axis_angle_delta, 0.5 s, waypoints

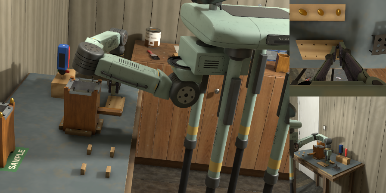R 414 -358 59, 0 0 -100, -26 -97 0, 8. Base. Camera 743 1423 816, -24 -89 -39, -97 21 10

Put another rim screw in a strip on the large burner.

position: 6.9 8.2 10.4; rotation: 0.00 0.00 1.00 31.5; gripper: 0.0
base: 0.0 0.0 0.0
